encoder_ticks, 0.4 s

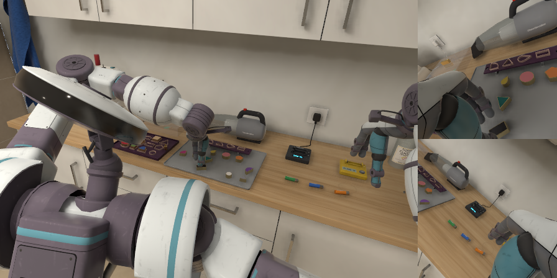R joints -29 68 113 117 99 -98 6, 384 -633 234, 0 0 -100, 100 0 0, 119, tips 21 -14 152, 30 130 154, 6 130 155. L joints 149 12 -99 119 77 -97 122, 595 -136 53, 1 0 -100, -95 -31 -1, 27, tips 22 -34 153, 33 -82 154, 9 -82 155. Torso joints 278. Base. Camera -274 -297 623, 87 13 -48, 16 -99 3
1717,2826,3336,3374,3178,929,2122,119,21,-14,152,30,130,154,6,130,155,3747,2185,927,3397,2923,947,3441,27,22,-34,153,33,-82,154,9,-82,155,278,0,0,2048

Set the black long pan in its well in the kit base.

1717,2826,3337,3374,3178,928,2122,119,21,-14,152,30,130,154,6,130,155,3738,2174,916,3390,2911,954,3448,27,22,-34,153,33,-82,155,9,-81,155,277,0,0,2048
